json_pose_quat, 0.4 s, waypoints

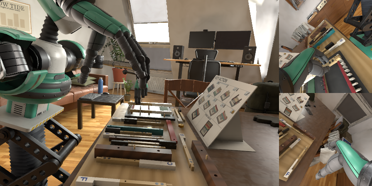R 418 -384 304, 1 0 -100, 100 -1 1, 96, tips 15 -12 123, 21 106 124, 4 106 125, -13 107 122, -28 104 102. L 439 293 92, 5 -5 -100, -1 100 -5, 7, tips 15 -36 124, 23 -58 125, 6 -58 126, -10 -43 56, -22 -41 51. Base. Camera 486 -734 352, -4 98 -20, 100 5 5
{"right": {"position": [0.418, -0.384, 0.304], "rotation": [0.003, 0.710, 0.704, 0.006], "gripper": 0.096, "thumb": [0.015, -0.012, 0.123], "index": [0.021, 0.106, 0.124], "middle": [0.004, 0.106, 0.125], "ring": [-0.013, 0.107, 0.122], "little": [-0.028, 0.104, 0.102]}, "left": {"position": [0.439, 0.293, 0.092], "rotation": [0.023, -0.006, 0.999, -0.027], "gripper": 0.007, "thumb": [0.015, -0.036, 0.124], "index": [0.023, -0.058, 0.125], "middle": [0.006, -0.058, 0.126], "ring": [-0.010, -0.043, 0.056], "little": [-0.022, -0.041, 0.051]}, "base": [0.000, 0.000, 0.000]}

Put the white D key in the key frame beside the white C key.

{"right": {"position": [0.417, -0.384, 0.304], "rotation": [0.000, 0.707, 0.707, 0.000]}, "left": {"position": [0.439, 0.294, 0.087], "rotation": [0.023, -0.009, 0.999, -0.027], "gripper": 0.000, "thumb": [0.017, -0.053, 0.118], "index": [0.022, -0.051, 0.123], "middle": [0.006, -0.050, 0.122], "little": [-0.022, -0.042, 0.051]}}
